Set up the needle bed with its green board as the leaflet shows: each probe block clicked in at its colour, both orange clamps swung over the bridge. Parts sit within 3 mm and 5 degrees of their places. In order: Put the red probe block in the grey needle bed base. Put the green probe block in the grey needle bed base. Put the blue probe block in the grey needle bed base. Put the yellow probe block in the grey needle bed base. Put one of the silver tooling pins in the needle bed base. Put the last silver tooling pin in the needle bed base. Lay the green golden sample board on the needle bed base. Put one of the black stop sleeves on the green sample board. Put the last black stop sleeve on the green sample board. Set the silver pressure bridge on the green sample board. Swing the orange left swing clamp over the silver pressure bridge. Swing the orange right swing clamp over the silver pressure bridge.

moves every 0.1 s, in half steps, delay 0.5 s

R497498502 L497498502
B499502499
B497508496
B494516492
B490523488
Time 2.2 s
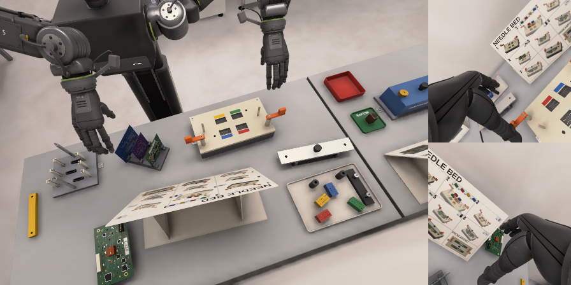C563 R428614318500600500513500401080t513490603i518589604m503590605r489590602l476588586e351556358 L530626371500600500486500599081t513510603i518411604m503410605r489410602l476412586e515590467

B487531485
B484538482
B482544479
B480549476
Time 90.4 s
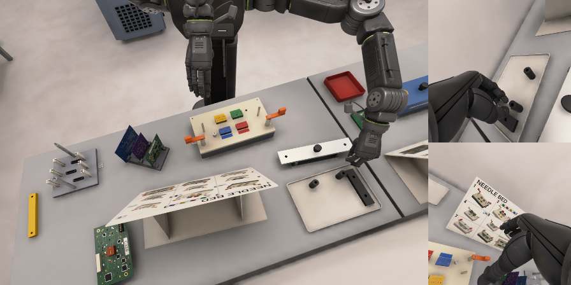C563 R487614357500600500495500400080t513490603i518589604m503590605r489590602l476588586e418556411 L599672324500600500522501597005t513470604i520454605m505450605r491465547l482465543e602613419

B505429579
B504429578
B504430577
B504432575
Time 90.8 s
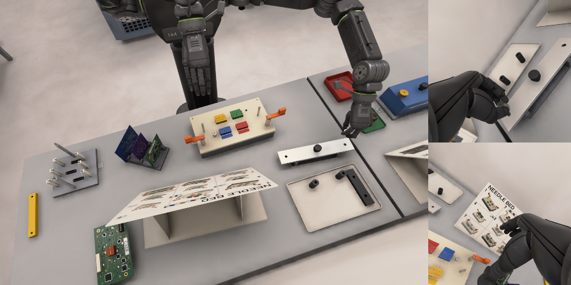C563 R484614359500600500516500401080t513490603i518589604m503590605r489590602l476588586e406556398 L601672350500600499502501600005t513470604i520454605m505450605r491465547l482465543e584613443

B504435571
Lt502489497i499505498m499508496r500499499 B504439567
B503444562
B502449557
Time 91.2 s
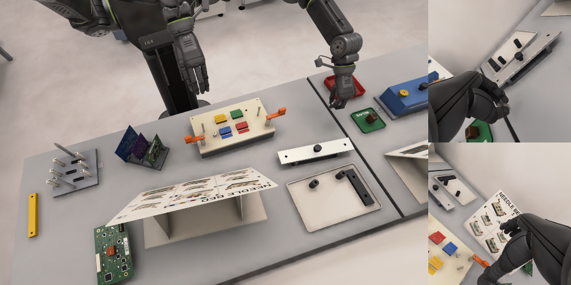C563 R481614360500600500539500408080t513490603i518589604m503590605r489590602l476588586e396556380 L596672379500600499478501598005t513470604i520454605m505450605r491465547l482465543e558613466

B502455550
Lt501489496m501506497 B502461543
B501468535
B500476526
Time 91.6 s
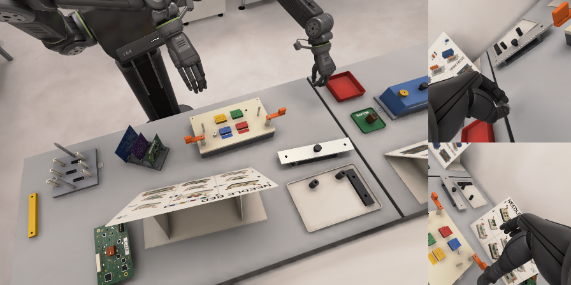C563 R477614361500600500558500418080t513490603i518589604m503590605r489590602l476588586e391556361 L586672404500600499458501591005t513470604i520454605m505450605r491464547l482465543e530613481

B500484517
B500492509
hold
hold
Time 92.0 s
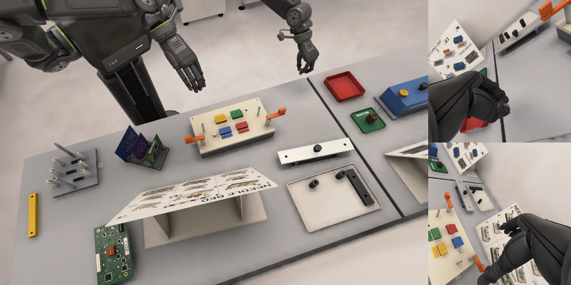C563 R475614361500600500570500428080t513490603i518589604m503590605r489590602l476588586e389556348 L576672420500600499444501583005t514470604i521454605m504451605r491464547l482465543e509613488

hold
hold
hold
hold
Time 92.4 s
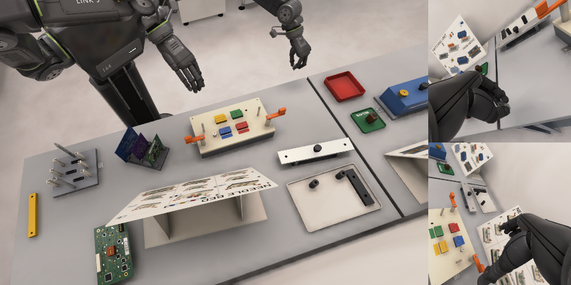C563 R474614361500600500574500432080t513490603i518589604m503590605r489590602l476588586e389556343 L571672426500600499439501579005t514470604i521454605m505451605r491464547l482465543e500613489

hold
hold
L480498486500502500500t500489497
L459498469500508500500
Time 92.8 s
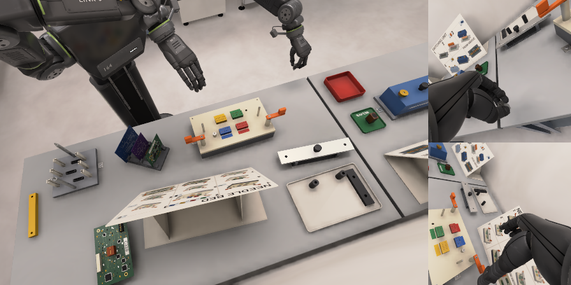C563 R474614361500600500574500432080t513490603i518589604m503590605r489590602l476588586e389556343 L571672426500600499439501579005t514470604i521454605m505451605r491464547l482465543e500613489

L434498446500518500500
L417498433500528500500
L407500424500536500500
L404500422500540500500e504496486
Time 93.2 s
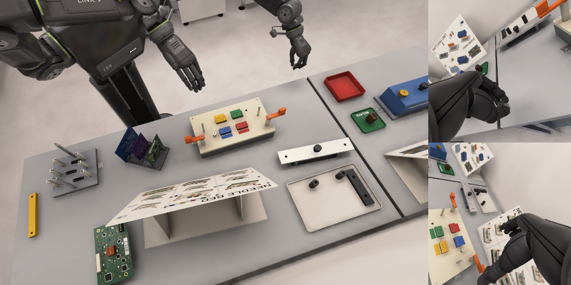C563 R474614361500600500574500432080t513490603i518589604m503590605r489590602l476588586e389556343 L571672426500600499439501579005t514470604i521454605m505451605r491464547l482465543e500613489

L403500420500542500500e509496479
L403500420500542500500e511494471
L404500422501542502500
L403500420501540502500
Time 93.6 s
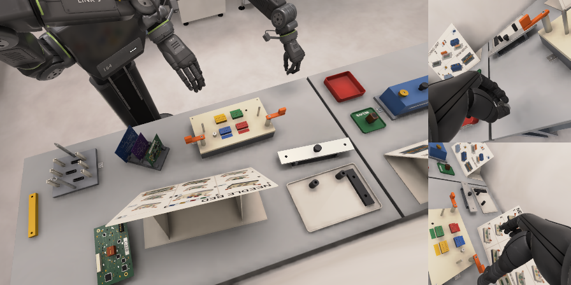C563 R474614361500600500574500432080t513490603i518589604m503590605r489590602l476588586e389556343 L562672418500600500447500585006t513470605i521454605m505451605r491464547l482465543e500612491

L404500422498540501500
L405502424498538501500t500488496i499504499
L414504432498532501500e513500451
L430510443500522500500e511500452
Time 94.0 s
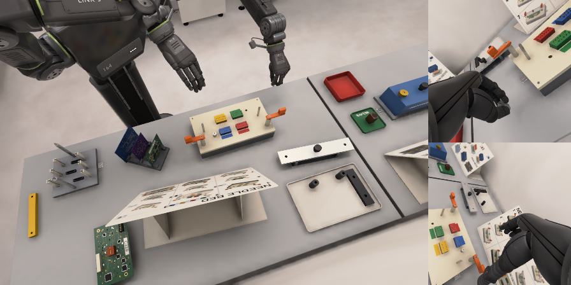C563 R474614361500600500574500432080t513490603i518589604m503590605r489590602l476588586e389556343 L545673404501600500469500595006t513470605i521454605m505451605r491464547l482465543e501612488

L454520464500512500500e508504465
L476526482t500492497i499502499m499506497e504510479
L490518494e501506490
L496508500
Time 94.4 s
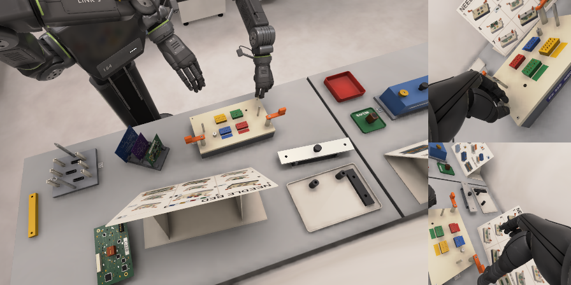C563 R474614361500600500574500432080t513490603i518589604m503590605r489590602l476588586e389556343 L529673390500600500494500600006t513470605i521454605m505451605r491464547l482465543e503612481

Li499503499m500505498
hold
L497498499
hold
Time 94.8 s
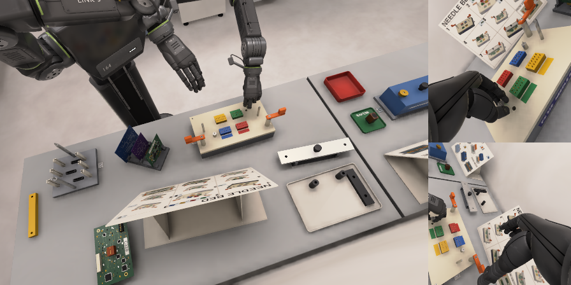C563 R474614361500600500574500432080t513490603i518589604m503590605r489590602l476588586e389555343 L519677382500600500504500600006t513470604i521454606m505450605r491464547l482465543e504612475

hold
hold
L498500501
hold
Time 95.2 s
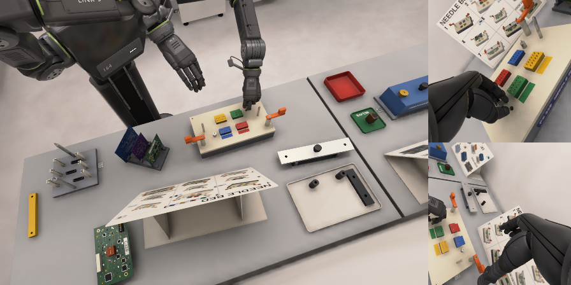C563 R474614361500600500574500432080t513490603i518589604m503590605r489590602l476588586e389556343 L519678382500600500504500600006t513470604i521454606m505450605r491464547l482465543e504612474

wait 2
L495498499499500503500
L493500500
L493502500
L496504500
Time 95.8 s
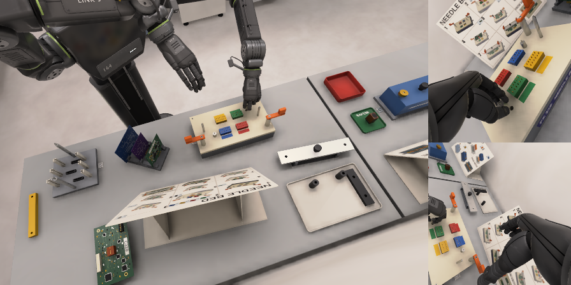C563 R474614361500600500574500432080t513490603i518589604m503590605r489590602l476588586e389556343 L519678382500600500504500600006t513470604i521454606m505450605r491464547l482465543e504613474

L496504500
L497506499
L497506499
L497508499
hold
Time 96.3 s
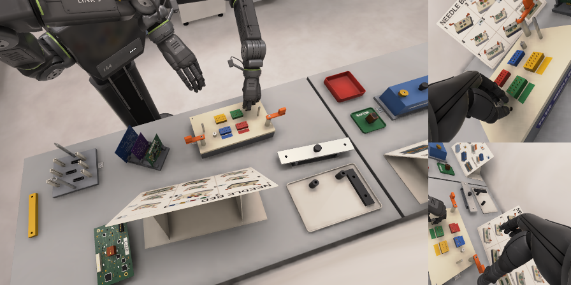C563 R474614361500600500574500432080t513490603i518589604m503590605r489590602l476588586e389556343 L519679382499600500504501600006t513470604i521454606m505450605r491464547l482465543e504613474

hold
hold
L496504500
L496510500
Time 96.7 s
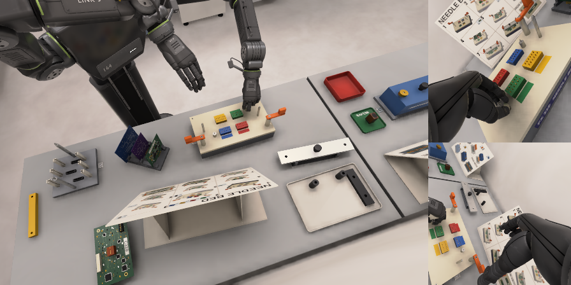C563 R474614361500600500574500432080t513490603i518589604m503590605r489590602l476588586e389556343 L519680382499600500504500600006t513470604i521454606m505450605r491464547l482465543e505614474

hold
hold
hold
hold
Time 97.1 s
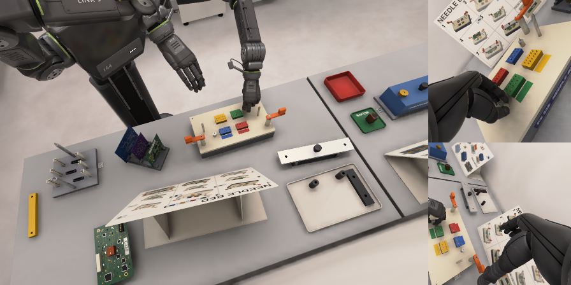C563 R474614361500600500574500432080t513490603i518589604m503590605r489590602l476588586e389556343 L519681382499600500504501600006t513470604i521454606m505450605r491464547l482465543e505614474

Lt500496499i499502500m500503499
Lt501500500i500501500m500501500
Lt500501500i500499500m500499500
Lt500502500i500498500m500498500
Lt500502500i500497500m500497500
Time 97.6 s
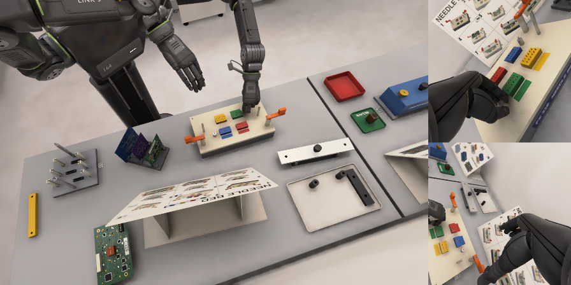C563 R474614361500600500574500432080t513490603i518589604m503590605r489590602l476588586e389556343 L519682382499600500504501600006t513470604i521454606m505450605r491464547l482465543e505615474

Lt500503500i500497500m500497500
Li500497500m500497500
Li500494500m500499500r500500501l500501501
Li499496500r500502505l500502504
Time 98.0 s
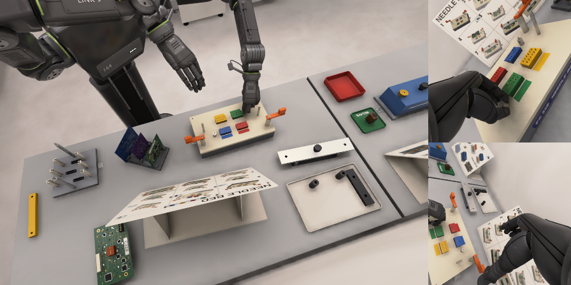C563 R474614361500600500574500432080t513490603i518589604m503590605r489590602l476588586e389556343 L519682382499600500504501600008t513472605i521453606m505449605r491464547l482465543e505615474

Lr500501504l500501503
Lm501500500r500502506l501502503
Ll501501504
Lr500501504
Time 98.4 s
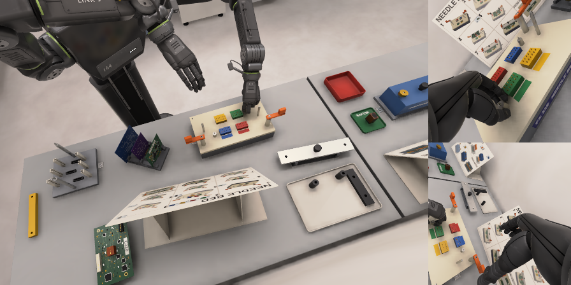C563 R474614361500600500574500432080t513490603i518589604m503590605r489590602l476588586e389556343 L519682382499600500504501600015t513475604i521450606m505446605r491464547l482465543e505615474

Lr500500502
hold
Lr500500501
hold
